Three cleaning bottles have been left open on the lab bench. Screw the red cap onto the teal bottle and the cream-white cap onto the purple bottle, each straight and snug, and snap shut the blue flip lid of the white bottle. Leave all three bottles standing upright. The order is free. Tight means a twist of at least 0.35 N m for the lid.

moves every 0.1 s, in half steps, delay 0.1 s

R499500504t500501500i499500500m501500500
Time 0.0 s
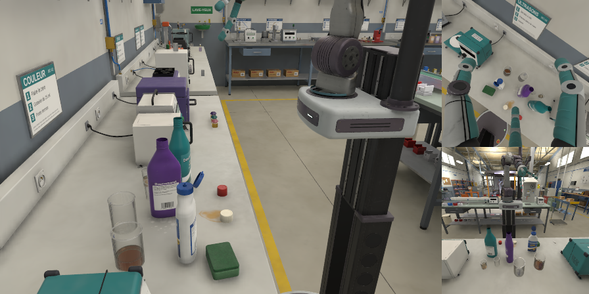C523 R493511444431562463467519592119t500431623i559534623m441534623e581466493

R499508507504498501500t500512500i490494500m510494500
R500518513509494502500
R501540521519488505500t500511500i491495500m509495500
R502564532529482508500t500507499i491495499m509495499
R503586544540476511500t500506500i491495500m509495500
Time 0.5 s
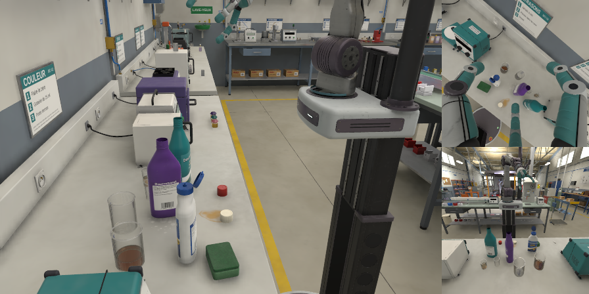C523 R493519448432564465459506591097t500445623i548528624m452528624e581466493

R503600554547470512500t500505500i491495500m509495500
R505608558551468510500t500505500i492495500m508495500
R505612561552468506500t500506500i496498500m504498500
R505612563553466502500t500507500i496498500m504498500
R505610563552464496500t500500501i495497500m505497500
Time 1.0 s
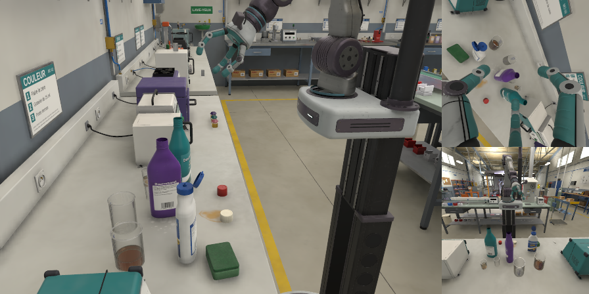C523 R495547461435572476437466570076t500454623i538522623m462522623e572467490

R504610562552464490500t500511499i481489496m519489496
R502610564549462483500t500502500i499500500m501500500
R504610565548460479500t500503499
R505608563544458481500
R505608563538456485500
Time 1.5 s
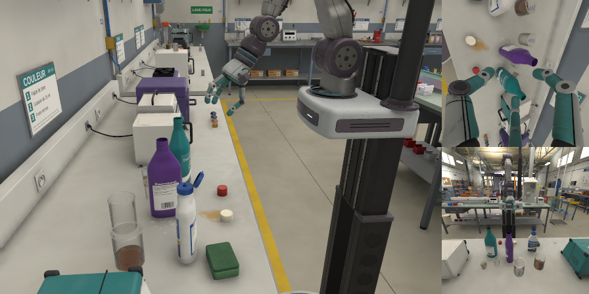C523 R497575476451586490415454526067t500458623i534520623m466520623e548474486

R505610563536456488500
R505612563533456488500
R507612562530454488500
R506610559528452484500
R506612556525452479500
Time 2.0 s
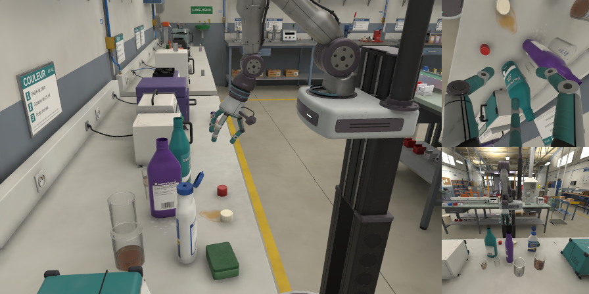C523 R498604490463593499409464478069t500458623i536521623m464521623e522494491

R506612553521450471500
R505612551516450464500
R503606544509452464500
R504600537504458467500
R503586528500468474500
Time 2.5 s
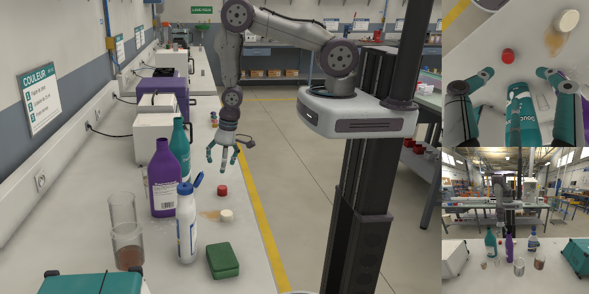C523 R500633501491600501422494438069t500458623i536521623m464521623e509519500

R503568518498480483500
R502548510499490492500
R502530504500496497500
R502514501
hold
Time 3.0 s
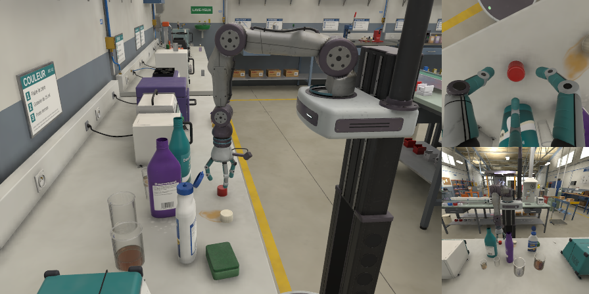C523 R500645503500600500428500431069t500458623i536521623m464521623e507531503

hold
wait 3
R502498504
hold
hold
R502502501t500501500i499499500m501499500
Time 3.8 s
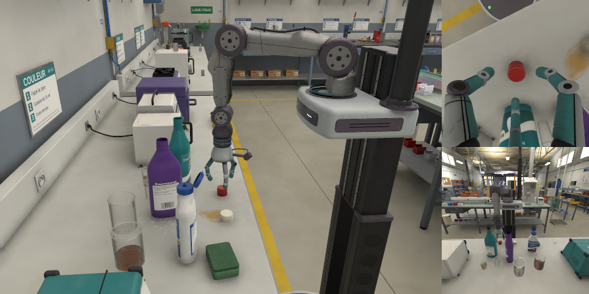C523 R500645504500600500428500431069t500458623i536521623m464521623e507531503

R500518500t500512500i490494500m510494500
R499534502
R499544502t500512500i490494500m510494500
R499542502t500512500i489494500m511494500
R502526501t500512500i490494500m510494500
